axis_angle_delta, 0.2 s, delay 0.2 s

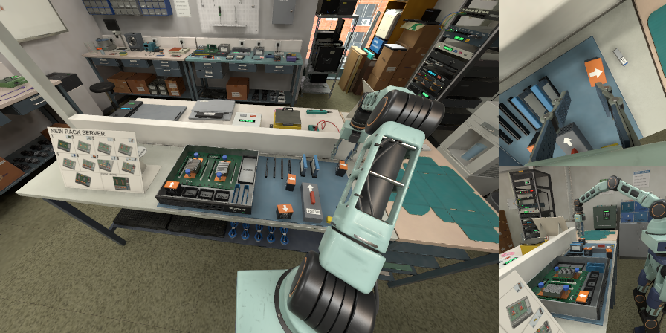R 585 -325 127, -1 0 -100, -40 -92 0, 54. Base. Head -1 47. Camera 0 133 698, 68 -1 -73, -2 -100 0

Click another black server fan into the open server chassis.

position: 0.5 -4.0 -1.7; rotation: -0.23 -0.38 0.90 1.4
